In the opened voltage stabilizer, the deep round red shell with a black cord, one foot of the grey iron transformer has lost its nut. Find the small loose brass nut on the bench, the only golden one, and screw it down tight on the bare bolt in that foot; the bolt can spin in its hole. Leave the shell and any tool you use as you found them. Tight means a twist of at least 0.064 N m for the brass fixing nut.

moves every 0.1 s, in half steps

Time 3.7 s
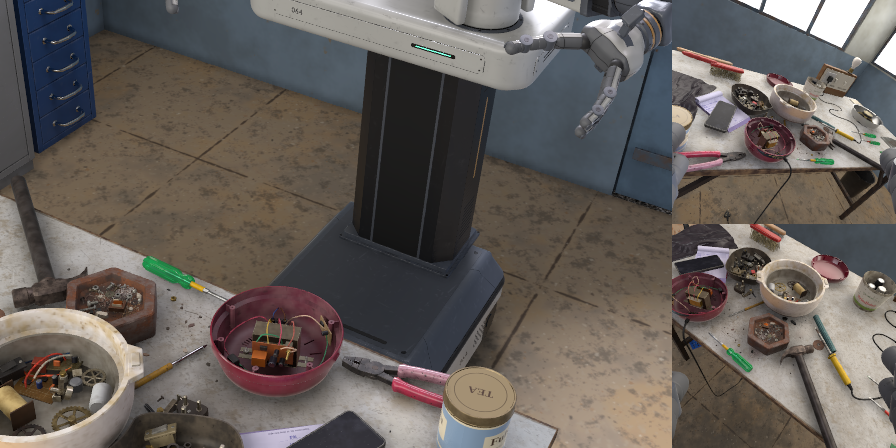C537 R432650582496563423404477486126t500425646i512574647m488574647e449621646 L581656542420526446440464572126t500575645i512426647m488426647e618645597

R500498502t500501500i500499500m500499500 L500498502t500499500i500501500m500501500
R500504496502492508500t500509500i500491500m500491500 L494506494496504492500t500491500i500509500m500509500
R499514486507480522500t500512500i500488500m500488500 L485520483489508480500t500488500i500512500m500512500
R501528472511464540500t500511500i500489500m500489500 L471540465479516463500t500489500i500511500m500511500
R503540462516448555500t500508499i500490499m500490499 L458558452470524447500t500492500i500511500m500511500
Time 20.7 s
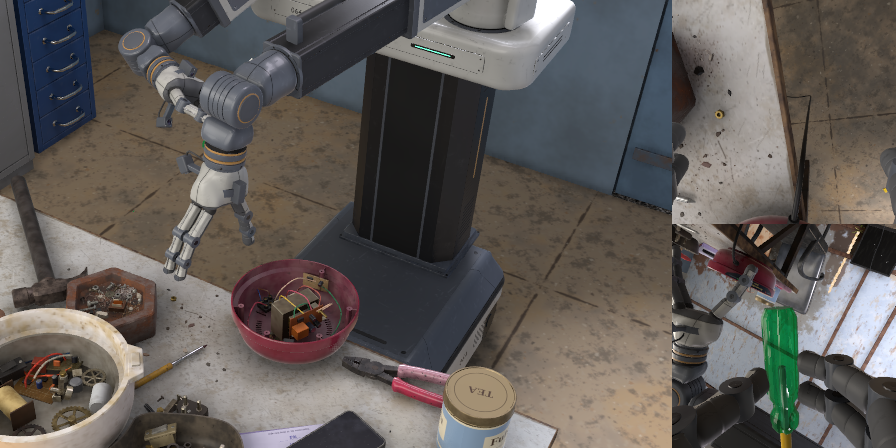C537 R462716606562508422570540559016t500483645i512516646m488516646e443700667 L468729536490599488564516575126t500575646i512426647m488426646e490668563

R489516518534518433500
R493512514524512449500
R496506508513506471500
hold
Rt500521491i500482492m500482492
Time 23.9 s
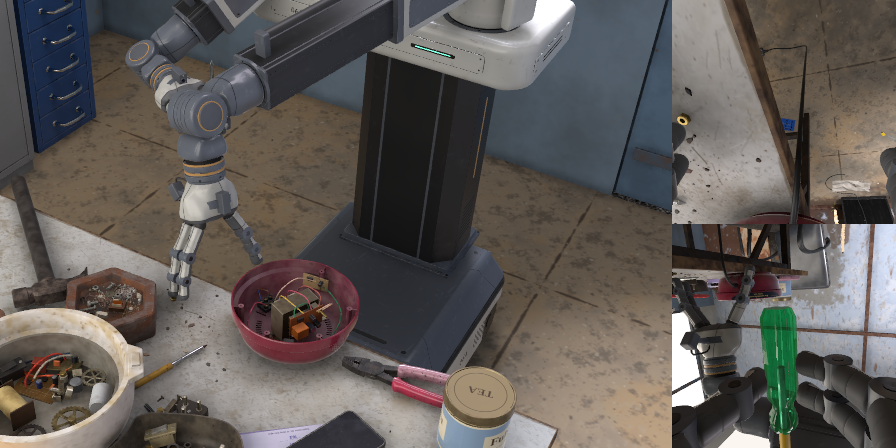C537 R460719608556500417583500556015t500482645i512515645m488515645e444706671 L470738535514595472571510570126t500575646i512426647m488426646e479678570

L502510500
L500506502
L500504502
Li500501500
hold
hold
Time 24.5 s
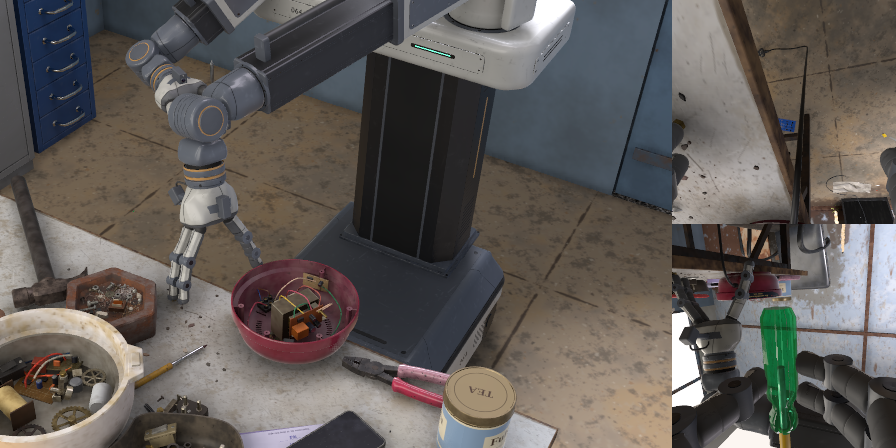C537 R460719608556500417583500556015t500482645i512515645m488515645e444706671 L470740535514595472570510570126t500575646i512425646m488426646e479679570

L502500500i500502501
L502500500500502498500
L504500502502514498500
L506500502502526498500
L510498502502534498500i500503502
L510498502502536496500i500504502
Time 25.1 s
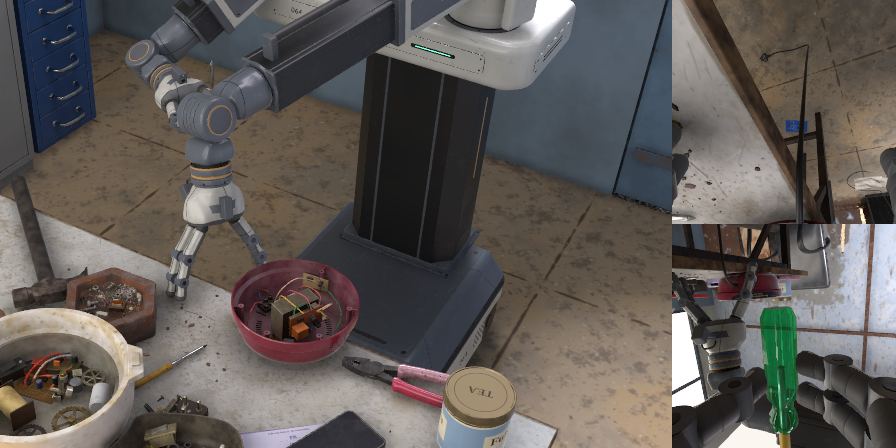C537 R460719608556500417583500556015t500482645i512515645m488515645e444706671 L471740535509595471582509557126t500575646i512424646m488426646e482679571

L506498502502538496500i500505502
L504498502502538496500
L500498502502538498500i500505502
L498498502502538496500i500505502
L492498500502538496500
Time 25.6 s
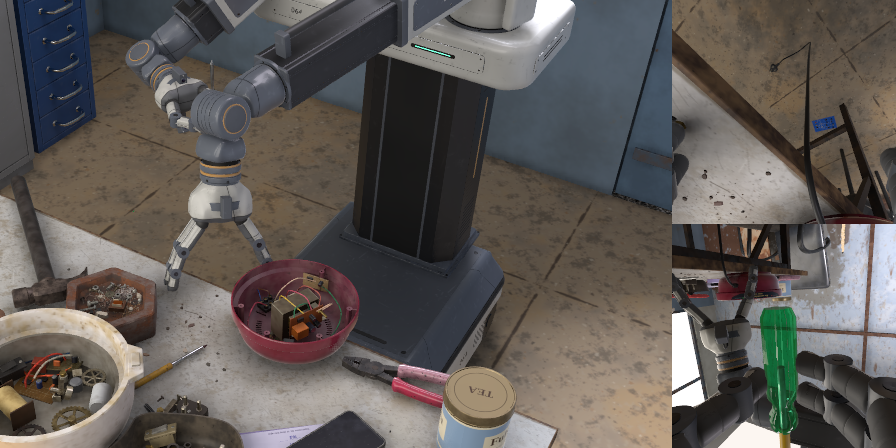C537 R460719608556500417583500556015t500482645i512515645m488515645e444706671 L471739535502595470596507528126t500575646i512426647m488426646e487679572

L490500500500538496500
L490500500500538496500
L488500500500538496500
L488498500500538496500
L488498500500538496500
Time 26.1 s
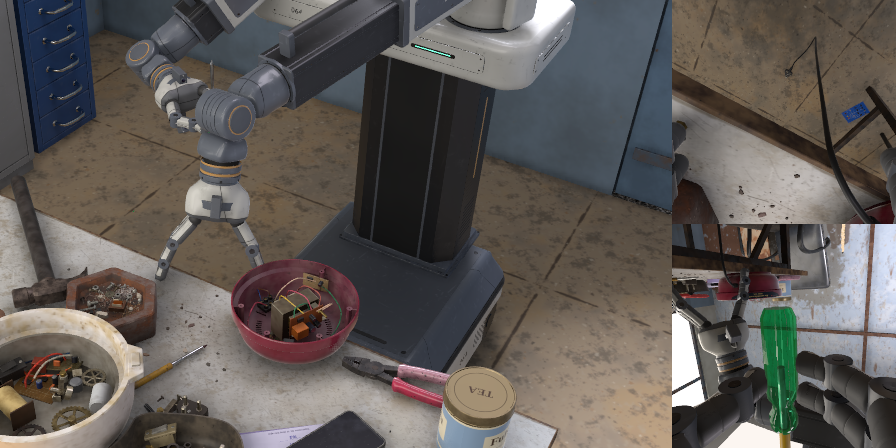C537 R460719608556500417583500556015t500482645i512515645m488515645e444706671 L467739535493595470600506497126t500576646i512426647m488426646e488678572

L488500500500538496500
L488500498500536496500
L492500500500530496500
L494500500500524496500
hold
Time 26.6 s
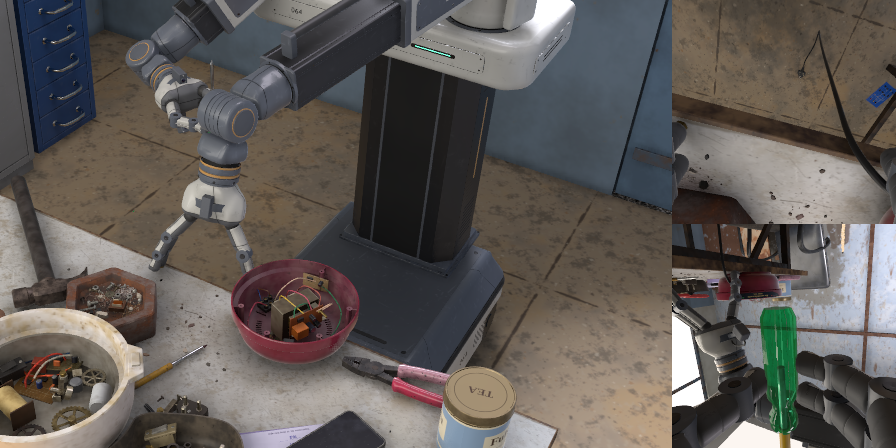C537 R460719608556500417583500556015t500482645i512515645m488515645e444706671 L465739535488595473596504472126t500576646i512426647m488426646e489678571

hold
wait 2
Ri500485494m500485494 L502496500i500503501
L502492500t500499500
L500492496
L498496494
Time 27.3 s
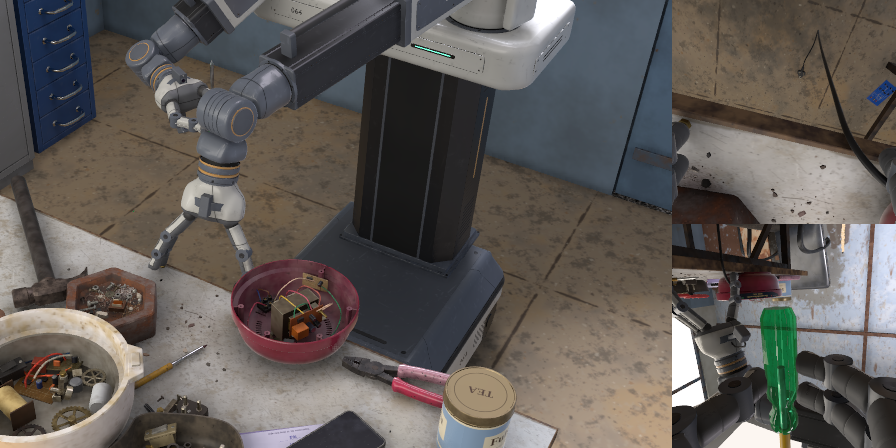C537 R460719608556500417583500556015t500482645i512515645m488515645e444706671 L465738535488596473596504471126t500574646i512428647m488426646e489677571

Li500501500
L502500498t500501500
L502502500i500500499
L502504500i500499499
L502504502i500499500
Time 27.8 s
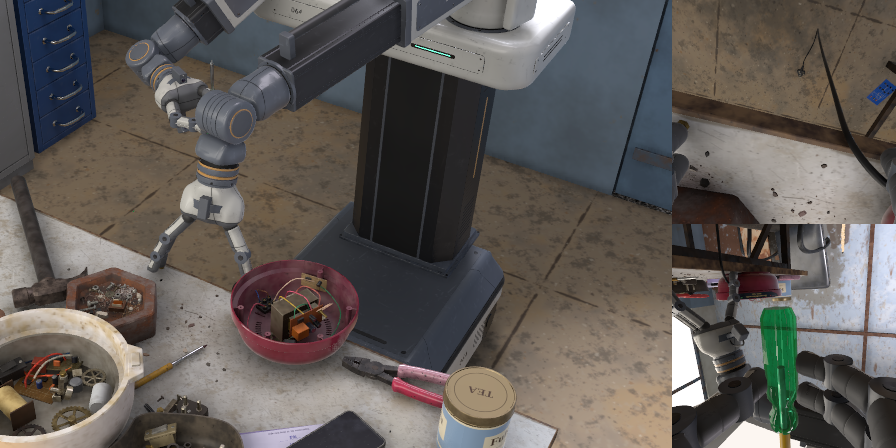C537 R460719608556500417583500556015t500482645i512515645m488515645e444706671 L464739534488595473596504471126t500576646i512427646m488426646e488678570

L504502504
L504500506i500500501
L504500508
L502500508
L502500508i500502501
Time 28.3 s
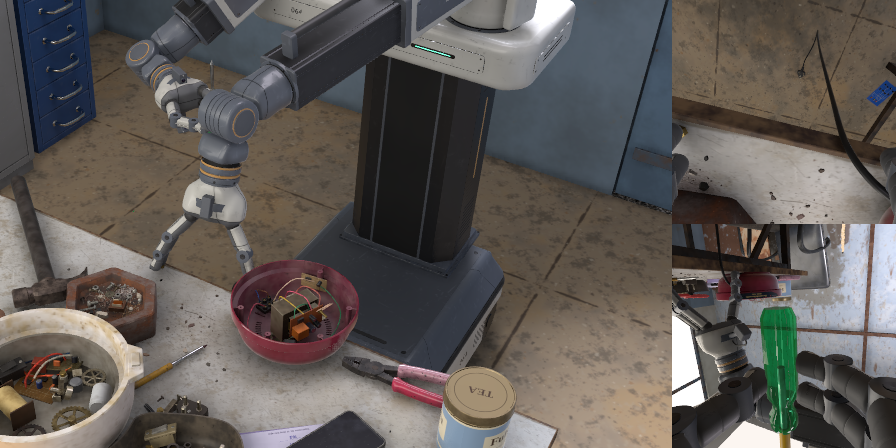C537 R460719608556500417583500556015t500482645i512515645m488515645e444706671 L465739536488595473596504471126t500575646i512424646m488426646e489678571

hold
Li500503502
Li500504502
hold
Rt500524488m500485495 Li500505502
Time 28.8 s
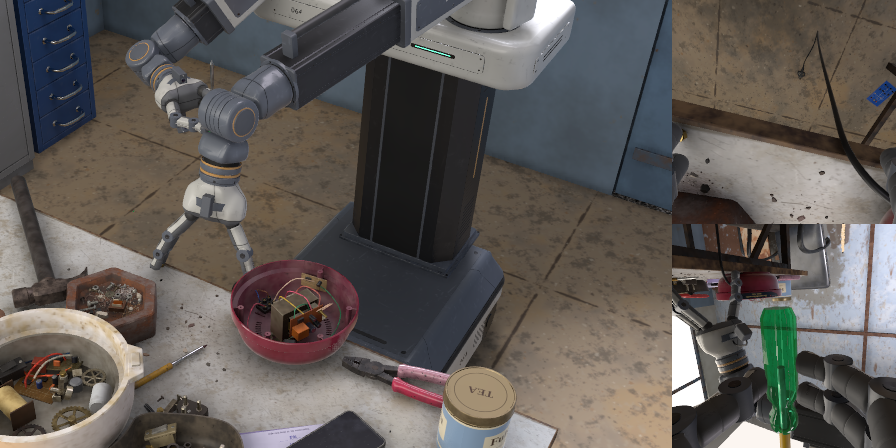C537 R460719608556500417583500556015t500482645i512515645m488515645e444706671 L465739536488595473596504471126t500575646i512424646m488426646e489678571

Li500506502
hold
L502496500
L502488498i500505501
L500482494i500505501
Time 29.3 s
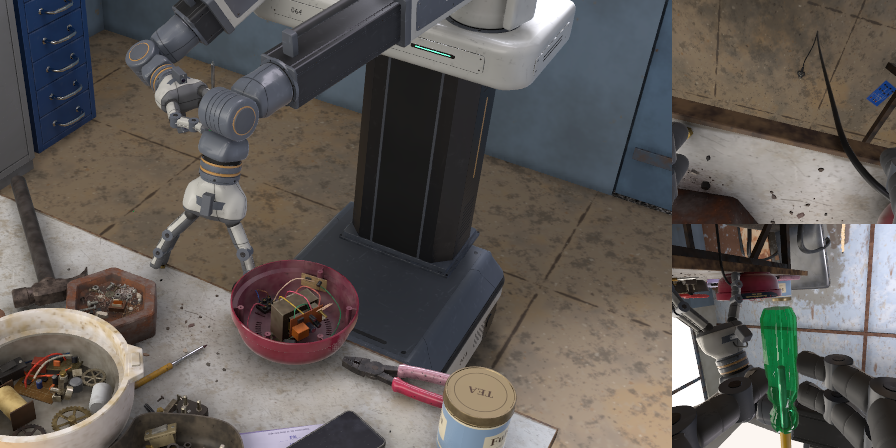C537 R460719608556500417583500556015t500483645i512515645m488515646e444706671 L465738536488596473596504471126t500575646i512429647m488426646e489677571

L496480488i500503500
L496484488i500497499
Li500496499
Li500496499
hold
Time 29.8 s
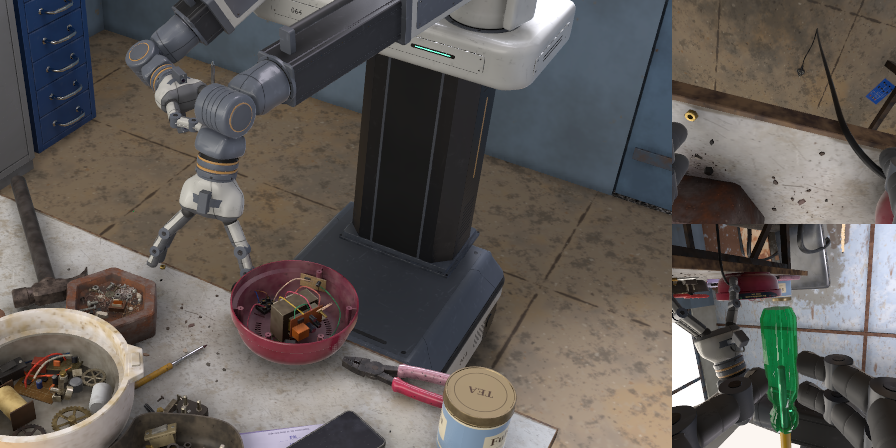C537 R460719608556500417583500556015t500483645i512515645m488515646e444706671 L464736534488596473596504471126t500575646i512427647m488426646e488675569

hold
Lt500500499
hold
hold
L504500500
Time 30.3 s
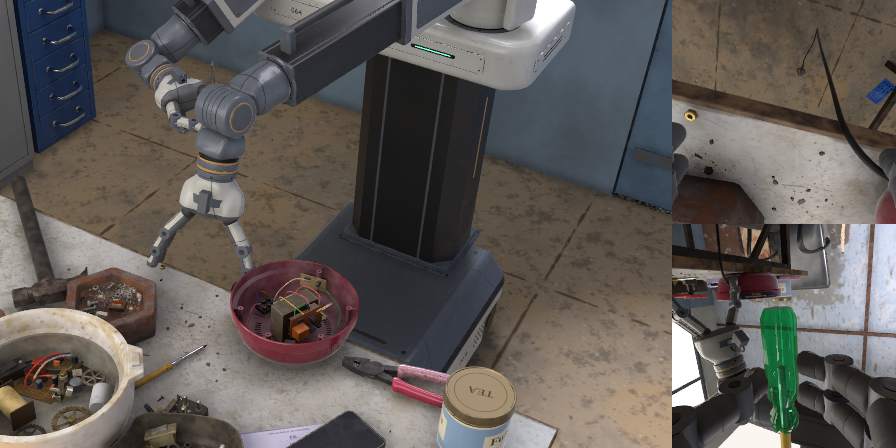C537 R460719608556500417583500556015t500483645i512515645m488515646e444706671 L464736534488596473596504471126t500575645i512426647m488426646e488675569

L506504498t500501500
L506506496
L504508498
L502508500
L502508502
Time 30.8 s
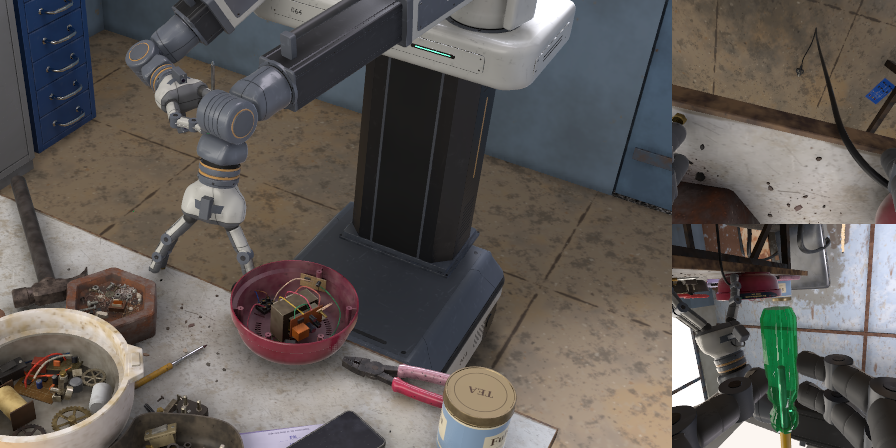C537 R460719608556500417583500556015t500483645i512515645m488515646e444706671 L465738533488596473596503471126t500576645i512426647m488426646e489677569

L502506502
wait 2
L500500502
Li500501501
L502500504
L504500508i500502501
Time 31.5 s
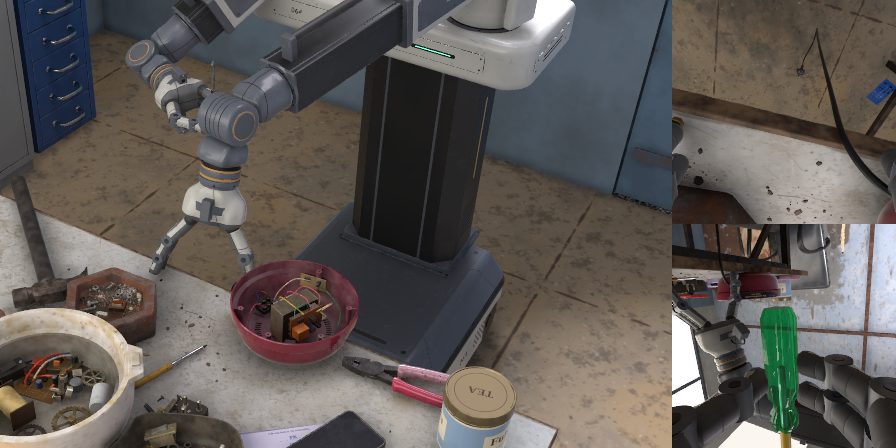C537 R460719608556500417583500556015t500483645i512515645m488515646e444706671 L465739533488595473596504471126t500576645i512425646m488426646e489678569

L506500510
L504500510i500503501
L504500508
L504500506i500503501
Li500504501
